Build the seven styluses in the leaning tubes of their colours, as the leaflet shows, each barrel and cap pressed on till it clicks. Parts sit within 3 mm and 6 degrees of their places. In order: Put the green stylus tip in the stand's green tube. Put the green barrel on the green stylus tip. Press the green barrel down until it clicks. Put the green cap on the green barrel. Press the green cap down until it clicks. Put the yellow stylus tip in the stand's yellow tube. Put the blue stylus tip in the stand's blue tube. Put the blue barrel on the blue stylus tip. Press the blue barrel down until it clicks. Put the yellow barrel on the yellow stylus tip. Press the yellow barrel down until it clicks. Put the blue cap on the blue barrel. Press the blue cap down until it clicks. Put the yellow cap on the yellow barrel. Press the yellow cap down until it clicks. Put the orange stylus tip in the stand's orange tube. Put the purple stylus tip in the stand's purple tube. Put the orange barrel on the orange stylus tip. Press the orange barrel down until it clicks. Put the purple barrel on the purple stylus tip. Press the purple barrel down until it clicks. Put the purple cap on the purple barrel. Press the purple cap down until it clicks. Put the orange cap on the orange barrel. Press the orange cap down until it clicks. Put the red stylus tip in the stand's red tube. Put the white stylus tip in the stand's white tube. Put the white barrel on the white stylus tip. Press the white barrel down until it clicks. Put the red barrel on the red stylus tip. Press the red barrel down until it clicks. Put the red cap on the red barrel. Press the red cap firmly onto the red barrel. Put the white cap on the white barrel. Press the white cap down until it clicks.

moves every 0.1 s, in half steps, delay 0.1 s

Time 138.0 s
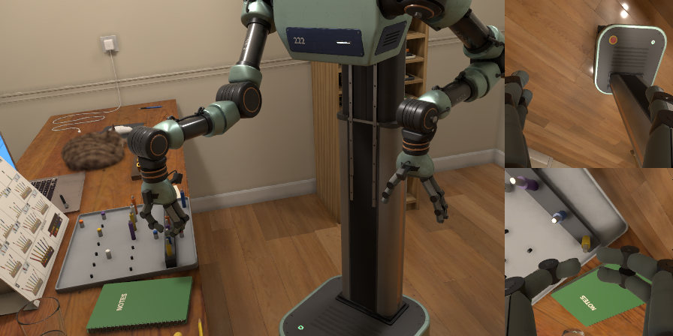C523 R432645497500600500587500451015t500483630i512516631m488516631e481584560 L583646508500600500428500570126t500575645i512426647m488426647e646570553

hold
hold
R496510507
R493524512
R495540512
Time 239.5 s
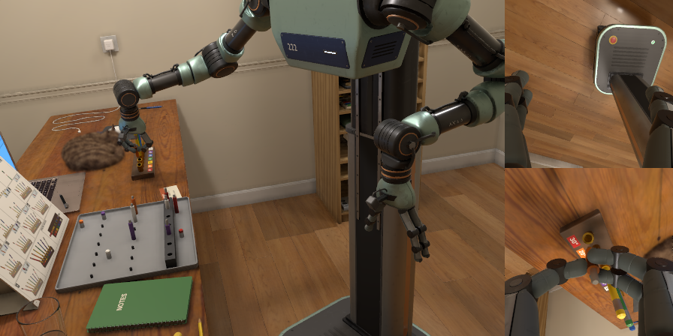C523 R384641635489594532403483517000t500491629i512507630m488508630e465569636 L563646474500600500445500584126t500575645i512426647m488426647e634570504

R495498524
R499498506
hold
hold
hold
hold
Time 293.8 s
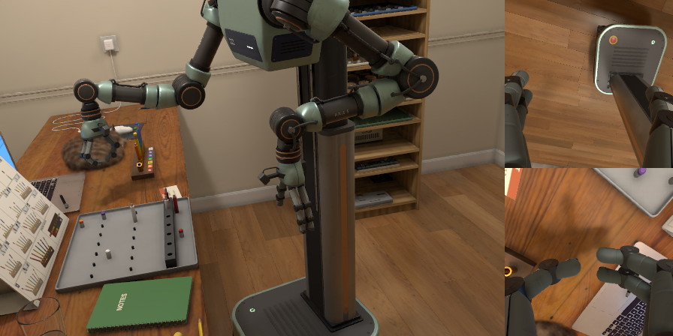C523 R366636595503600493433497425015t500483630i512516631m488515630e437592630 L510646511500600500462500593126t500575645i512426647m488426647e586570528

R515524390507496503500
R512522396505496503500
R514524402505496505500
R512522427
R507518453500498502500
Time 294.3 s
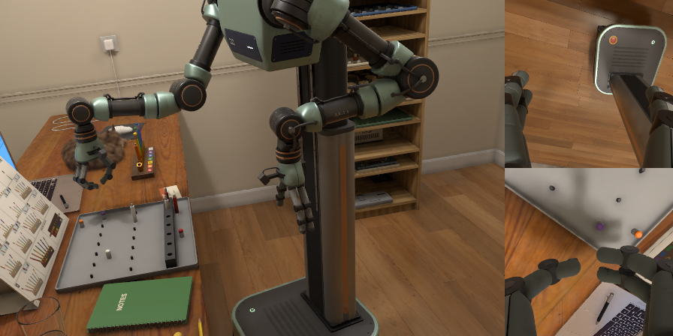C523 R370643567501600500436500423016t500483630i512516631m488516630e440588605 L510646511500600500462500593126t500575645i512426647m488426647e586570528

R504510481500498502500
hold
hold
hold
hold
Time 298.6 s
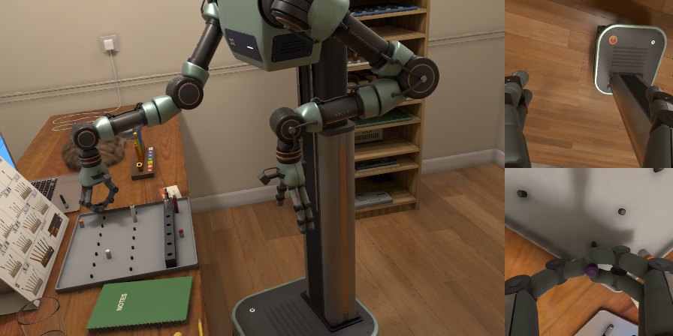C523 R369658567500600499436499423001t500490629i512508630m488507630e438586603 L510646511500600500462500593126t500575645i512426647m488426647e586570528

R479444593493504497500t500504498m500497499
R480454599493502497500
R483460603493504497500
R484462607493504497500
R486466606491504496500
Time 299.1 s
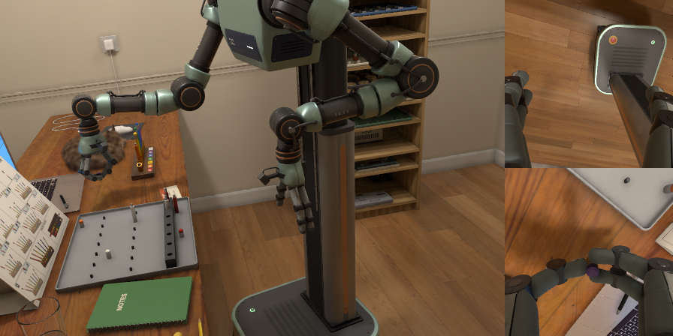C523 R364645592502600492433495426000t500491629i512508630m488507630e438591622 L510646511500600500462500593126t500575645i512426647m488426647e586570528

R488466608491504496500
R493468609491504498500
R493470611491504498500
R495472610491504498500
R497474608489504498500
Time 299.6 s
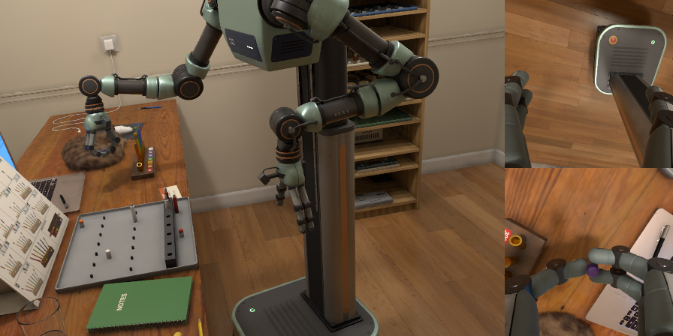C523 R361636621504599484431491429000t500491629i512508630m488507630e435588649 L510646512500600500462500593126t500575645i512426647m488426647e586570528

R501474609489504498500
R502476613491506498500
R504476612490506500500
R507478609490504500500
R510480611489504498500
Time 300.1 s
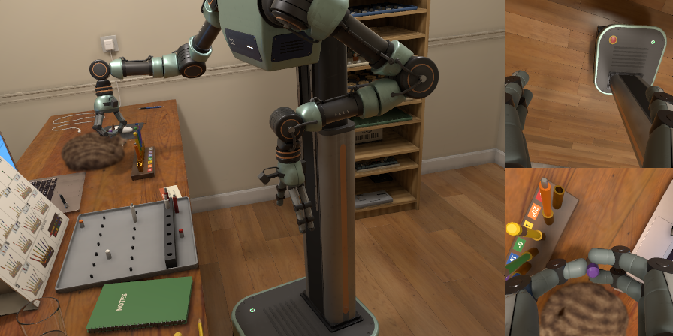C523 R361630651503597475427485433000t500491629i512508630m488507630e437576676 L510646512500600500462500593126t500575645i512426647m488426647e586570528

R513482606489504498500
R515482607490504500500
R519486606492504500500
R525488607492504500500
R530492600492504500500
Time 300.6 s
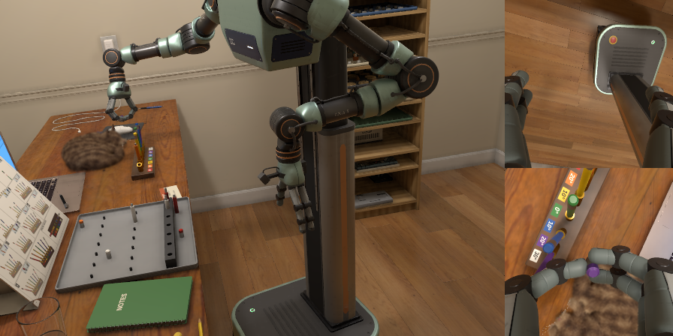C523 R365626680503594466425480437000t500491629i512508630m488507630e440559694 L510646512500600500462500593126t500575645i512426647m488426647e586570528

R533496595492504500500
R531500571
R525504543498502500500
R515502519
R507500504500500500500
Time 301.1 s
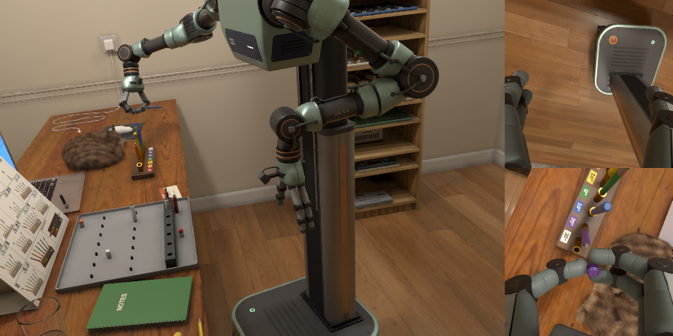C523 R372627700502592461423476441000t500491629i512508630m488507630e443550699 L510646512500600500462500593126t500575645i512426647m488426647e586570528

hold
hold
hold
hold
R501496496
R503496493
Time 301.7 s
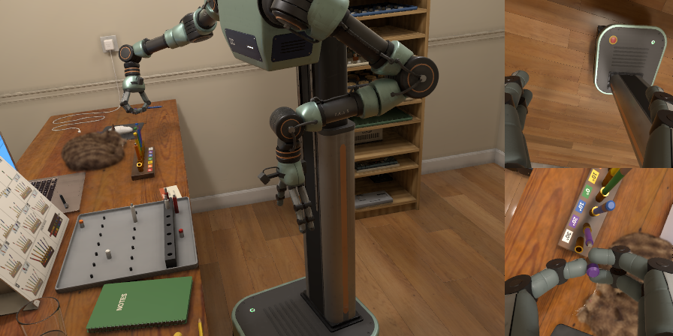C523 R372627700502592461423476440000t500491629i512508630m488507630e443550700 L510646512500600500462500593126t500575645i512426647m488426647e586570528

hold
hold
hold
R501506496
R502516491500500502500
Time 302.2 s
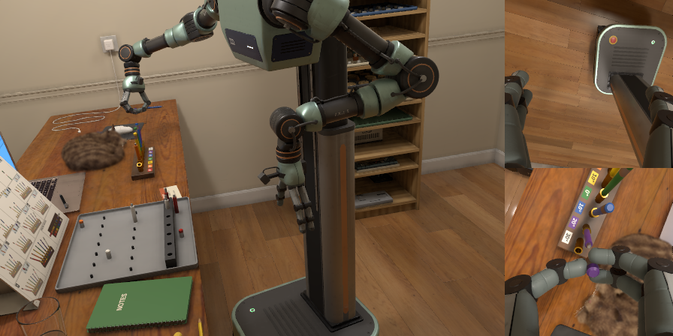C523 R372627699502592461423476440000t500491629i512508630m488507630e444550700 L510646512500600500462500593126t500575645i512426647m488426647e586570528

R504524489
R505526488502500501500
R505524488
R504520489
R502516491
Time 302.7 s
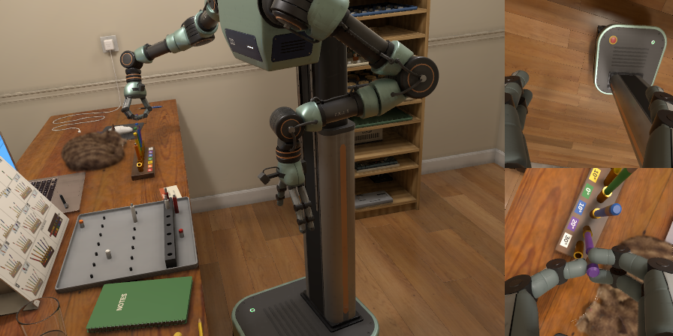C523 R373633697501592462423476440000t500491629i512508630m488507630e445554699 L510646512500600500462500593126t500575645i512426647m488426647e586570528

R503512493
R501508496
R501506496
hold
hold
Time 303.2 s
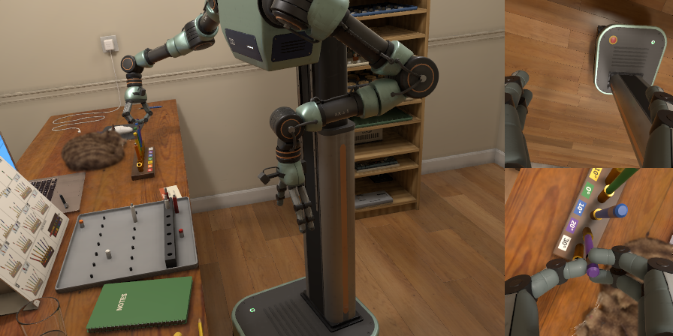C523 R373637695501592462424476440000t500491629i512508630m488507630e444557697 L510646512500600500462500593126t500575645i512426647m488426647e586570528

R501498498
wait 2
R501500498
R501504496
R501506496t500500499i500500499m500501499
R503506495t500494501i500506500m500507500
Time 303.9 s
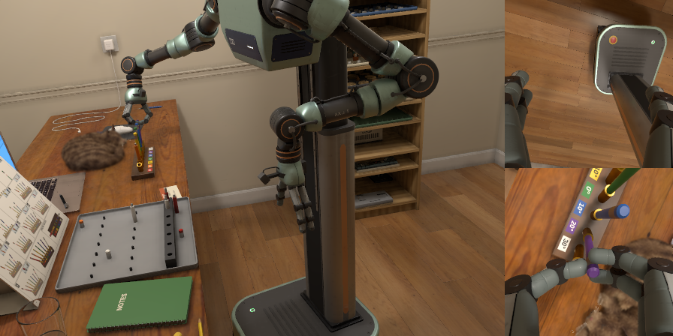C523 R373638695501592462424476440000t500491628i512508630m488507630e444557697 L510646512500600500462500593126t500575645i512426647m488426647e586570528

R503510493501500498500t500491501i500510501m500511501
R502516489503500497500t500491501i500510501m500511501
R499524488505498497500m500507501
R501532485507496494500i500503500
R502538481505498495500
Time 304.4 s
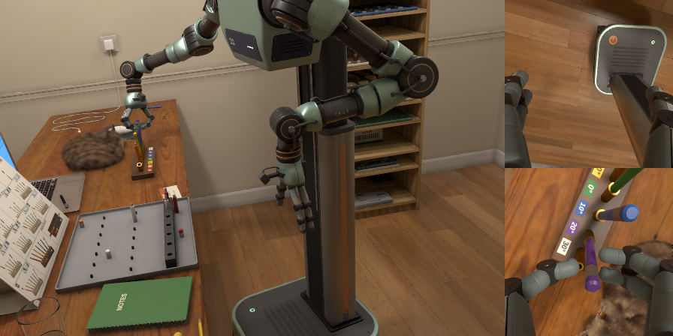C523 R373643693504593464424480439020t500481629i512518631m488518630e443561694 L510646512500600500462500593126t500575645i512426647m488426647e586570528

R502542481
R502538483502500500500
R503528487
R504522489
R504520489
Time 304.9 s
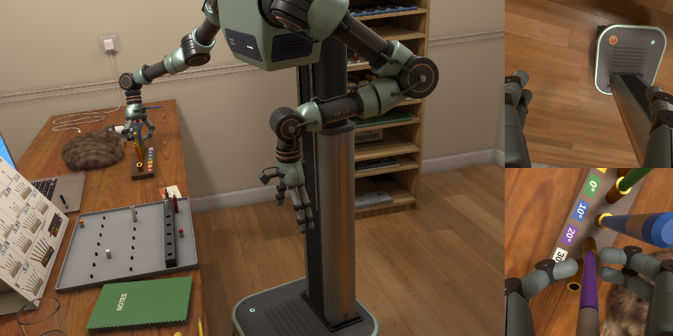C523 R373653689506594466424483438021t500480629i512518631m488518631e440568687 L510646512500600500462500593126t500575645i512426647m488426647e586570528

R504516489
R505522486
R505524486500500498500
R505528486
R505528486
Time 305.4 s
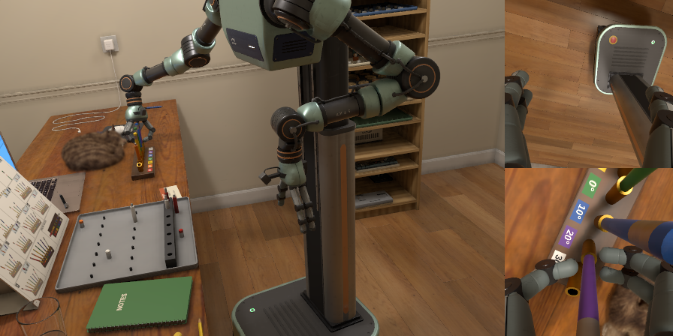C523 R373654689505594467424482438021t500480629i512518631m488518631e439569685 L510646512500600500462500593126t500575645i512426647m488426647e586570528

R505526486
R506516492
R506504499
R502496501
R499484506t500497500i500504500m500504500
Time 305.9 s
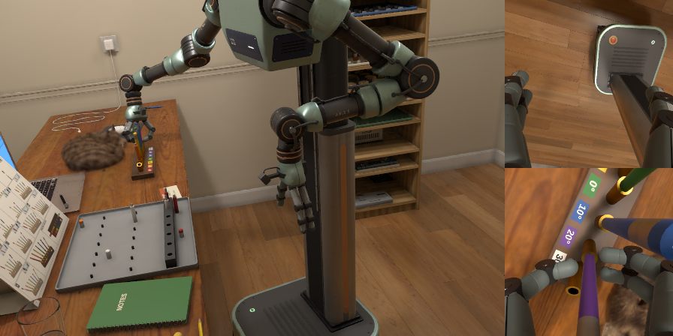C523 R373653689506594466424483438021t500480629i512518631m488518631e440569686 L510646512500600500462500593126t500575645i512426647m488426647e586570528

R499456515
R495434522i500503500m500503500
R489440525
R485458522
R479468515
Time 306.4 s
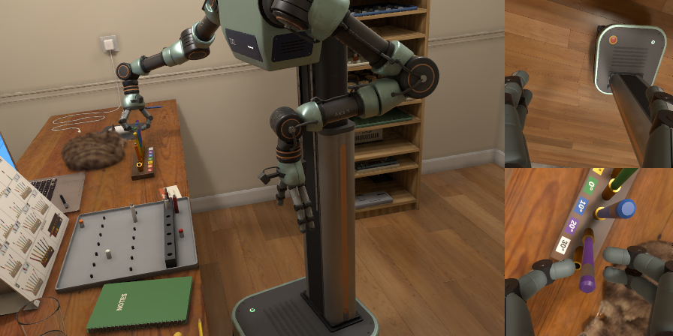C523 R371642694506594466424483438027t500478629i512522631m488522631e440563691 L510646512500600500462500593126t500575645i512426647m488426647e586570528

R477474507
R486482495
R499488486
R507492484
R505494488
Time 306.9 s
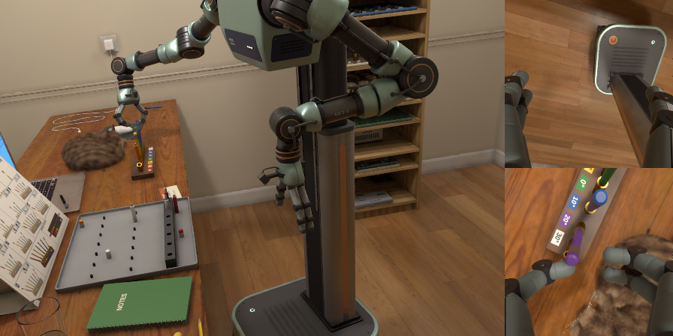C523 R367637694507594466423483438027t500478629i512522631m488522631e436562689 L510646512500600500462500593126t500575645i512426647m488426647e586570528

hold
R499500504
R498502509
R498502509t500499500
hold
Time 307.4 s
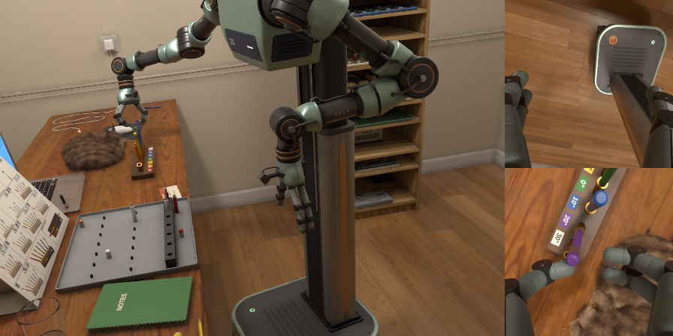C523 R367637694506594466423483438027t500477629i512522631m488522631e436562689 L510646512500600500462500593126t500575645i512426647m488426647e586570528

hold
hold
R501492504
R500484510
R499472513
R498462509500498502500
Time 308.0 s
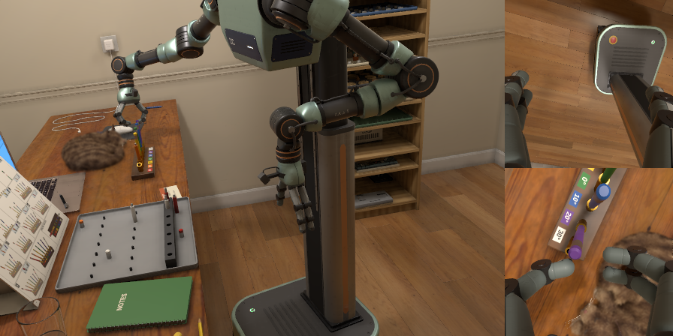C523 R367636696506594466424483438028t500477629i512522631m488522631e435561689 L510646512500600500462500593126t500575645i512426647m488426647e586570528

R495458487503490503500
R492458457503482505500t500504500i500496500m500496500
R486466425506474507500t500505500i500495500m500495500
R486480405506468509500i500495500m500495500
R486490396506464509500t500503500
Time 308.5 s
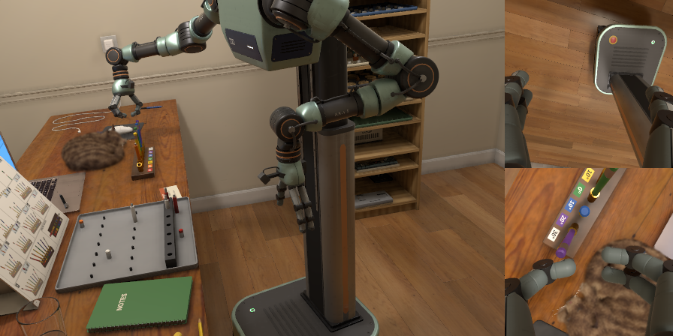C523 R365627689507595470433482428023t500479629i512519631m488519631e438558693 L510646512500600500462500593126t500575645i512426647m488426647e586570528

R488498396506462509500t500499500
R489504400506462509500t500502499i500497499m500498499
R490508406506464509500t500499500i500499500m500499500
R490510406506464509500t500502499i500498499m500498499
R490512408506464509500t500501501i500501501m500500501
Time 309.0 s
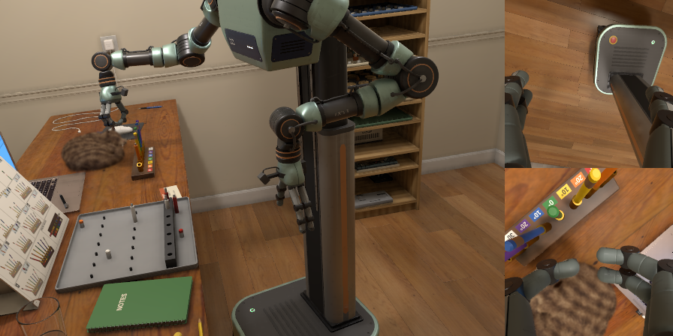C523 R361627662508597478463483409017t500482629i512515630m488516630e436569683 L510646512500600500462500593126t500575645i512426647m488426647e586570528

R492514407506462509500i500501500
R493516411508464508500
R493518411508464508500
R492520407506462507500
R493520409506464507500
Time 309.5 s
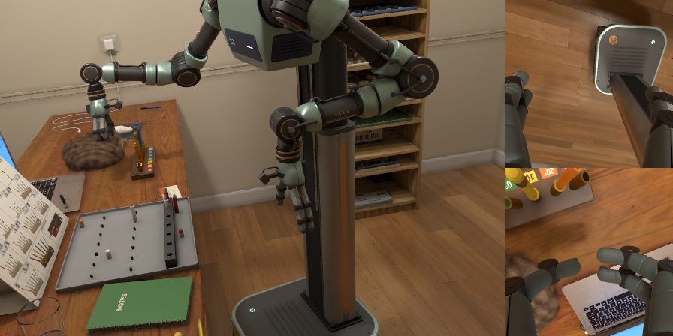C523 R358632638506599487497488401016t500483630i512516630m488516631e432581662 L510646512500600500462500593126t500575645i512426647m488426647e586570528

R493522409508464506500
R494524407508464506500
R493528403508462506500
R494530405508464506500
R492532407506466507500
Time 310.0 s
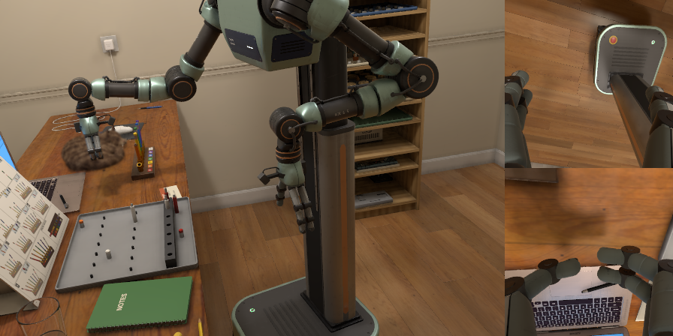C523 R356639613504600495532495405016t500483630i512516630m488516631e430587637 L510646511500600500462500593126t500575645i512426647m488426647e586570528

R496526429505474505500
R498518455503484503500
R499508480
R503504493500498502500
hold
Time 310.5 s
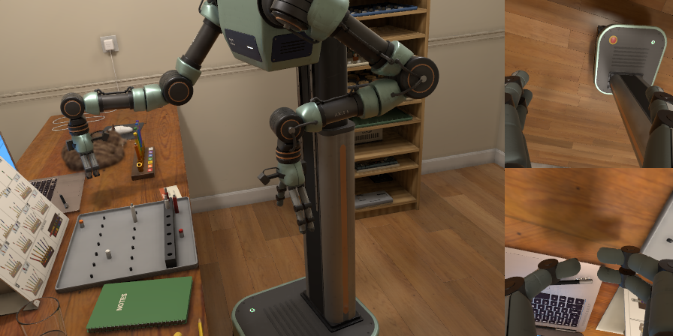C523 R355645596501600500551500414016t500483630i512516630m488516631e429586622 L510646511500600500462500593126t500575645i512426647m488426647e586570528

R502498501
B500501500
B503508500
B508520500
B513534500
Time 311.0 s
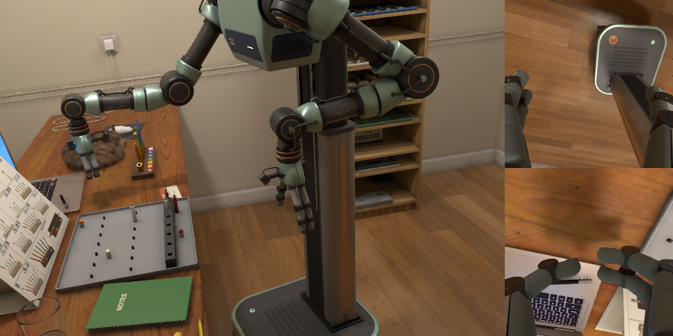C523 R355645595500600500551500414016t500483630i512516630m488516631e430586621 L510646511500600500462500593126t500575645i512426647m488426647e586570526

B516546501
B519554501
B520554501
B519551501
B516544501
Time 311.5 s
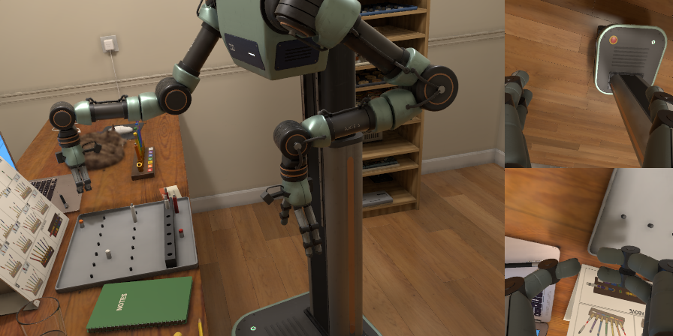C523 R356645568500600500551500414016t500483630i512516630m488516631e431586595 L511646484500600501462500593126t500575645i512426647m488426647e587570501

B512533500
B507521500
hold
hold
hold
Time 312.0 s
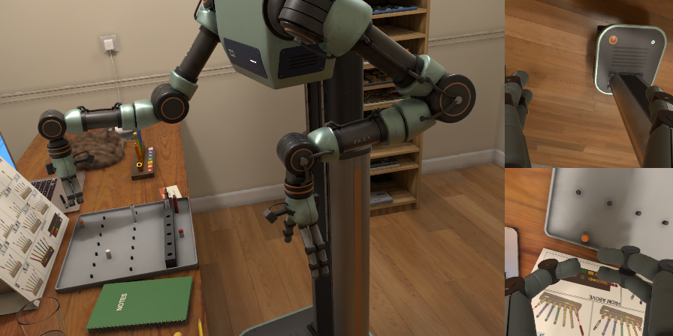C523 R357645551500600501551501414016t500483630i512516630m488516631e431586579 L512646467500600501462499592126t500575645i512426647m488426647e588570485

hold
hold
hold
hold
hold
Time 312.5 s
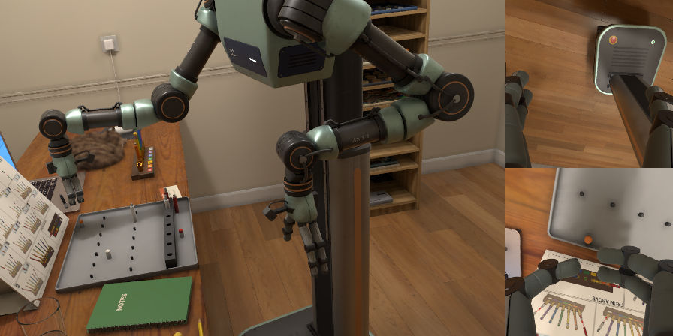C523 R356645552500600500551500414016t500483630i512516630m488516631e431586579 L512646468500600500462500592126t500575645i512426647m488426647e588570485

hold
hold
R499512504
R500528508
R502542508
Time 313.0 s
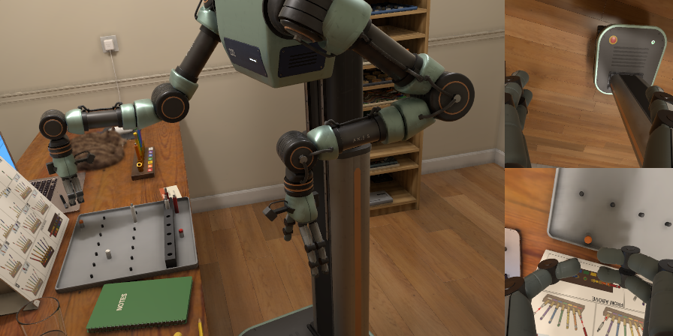C523 R356646553500600500551500414016t500483630i512516630m488516631e431586579 L512646469500600500462500592126t500575645i512426647m488426647e588570485

R501550506
R500552502
R502552500
R502546500
R502534500
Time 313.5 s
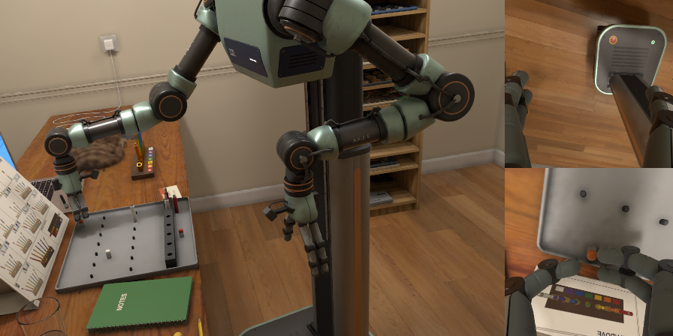C523 R356660554501600500551500414016t500483630i512516630m488516631e430585578 L512646469500600500462500592126t500575645i512426647m488426647e588570485

R502518500
hold
R500498502
Rt500504500i500496500m500495499
Rt500505500i500495500
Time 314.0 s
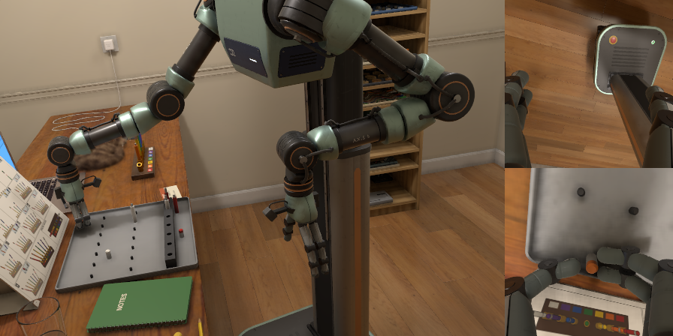C523 R356665554500600500551500414016t500483630i512516630m488516631e429584577 L512646469500600500462500592126t500575645i512426647m488426647e588570485

Rm500495500
Rt500504500i500495500m500495500
Rt500503500i500495500m500495500
Rt500503500i500495500m500495500
Rt500499500i500495500m500495500
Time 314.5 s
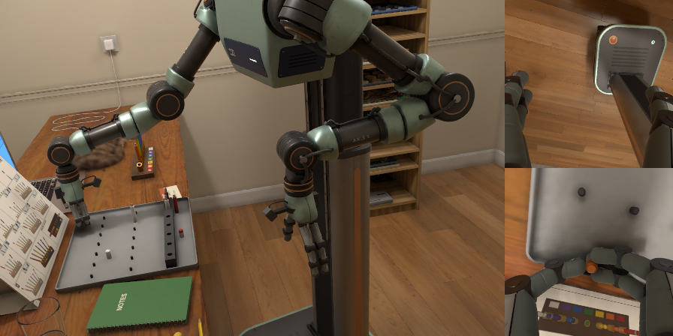C523 R356665554500600500551500414003t500489630i512509631m488509631e429584577 L512646469500600500462500592126t500575645i512426647m488426647e588570485

Rt500501498i500499499m500499499
Rt500503497i500499498m500499498
Rt500505497i500499498m500499498
hold
Ri500497499m500497499
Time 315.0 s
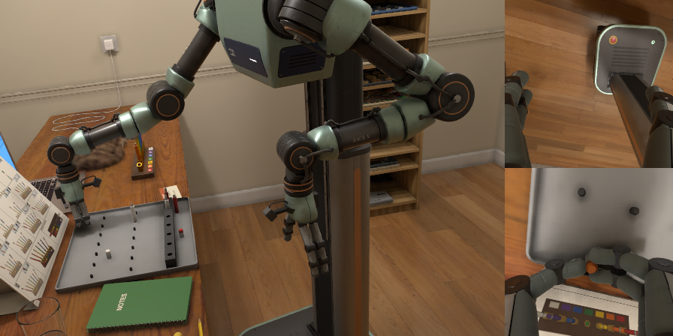C523 R356665554500600500551500414001t500490628i512509630m488507630e429584577 L512646469500600500462500592126t500575645i512426647m488426647e588570485

hold
hold
Rt500504499
Ri500496498
R500498502t500503499i500497499
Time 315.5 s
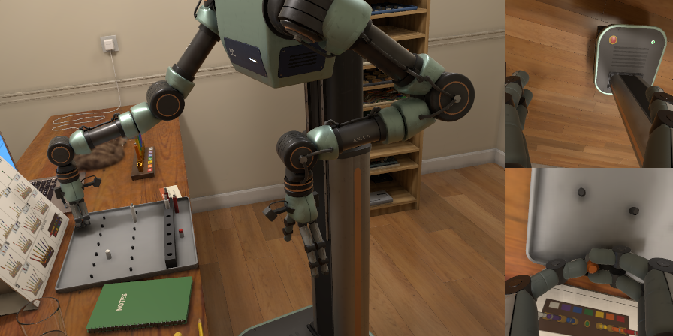C523 R356665554500600500551500414000t500491629i512509630m488506630e429584577 L512646469500600500462500592126t500575645i512426647m488426647e588570485

Rt500502499
Rm500499499
hold
hold
R500482502
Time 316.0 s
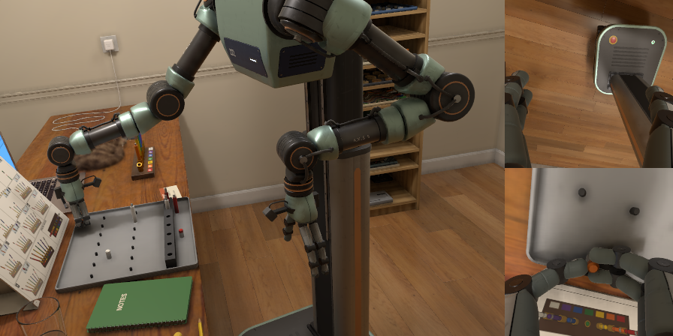C523 R356665554500600500551500414000t500491629i512509631m488506630e429584577 L512646469500600500462500592126t500575645i512426647m488426647e588570485

R503462505500498500500
R509442522504490499500
R516432543507480496500
R523434564509472496500m500498499
R530440581511468493500t500503498i500496498
